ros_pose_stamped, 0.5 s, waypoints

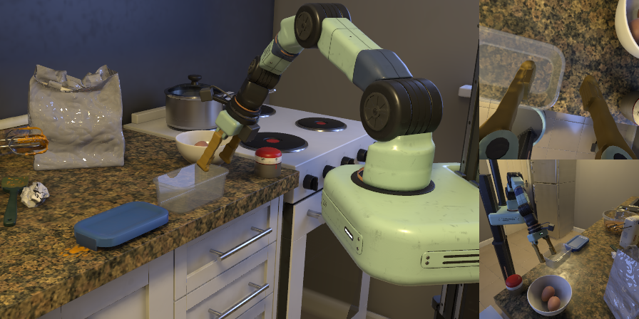R 257 -434 76, 35 -35 -87, -71 -70 0, 60. Camera 419 783 459, -16 -94 -30, -99 16 3
pose: {position: {x: 0.2569, y: -0.4342, z: 0.0765}, orientation: {x: 0.892, y: -0.373, z: 0.237, w: 0.097}}
gripper: {position: 0.0600}

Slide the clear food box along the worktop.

pose: {position: {x: 0.2621, y: -0.4387, z: 0.0503}, orientation: {x: 0.892, y: -0.372, z: 0.237, w: 0.098}}
gripper: {position: 0.0498}
